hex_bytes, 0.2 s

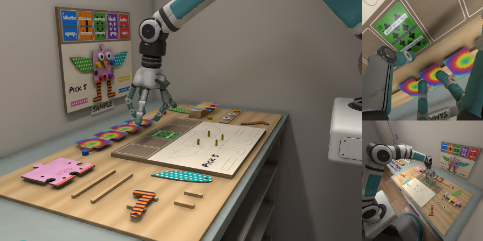R -104 257 1001, -11 99 5, -90 -12 42, 50, tips 0 -33 147, 112 -36 129, 20 26 146, -19 27 146, -112 -36 130. Base. Camera 336, 0 27 96, 100 0 0

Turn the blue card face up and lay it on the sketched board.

7C183380E8158077F2AC78007ED7FF8008008008168137FF7EB81E800800800800800800800
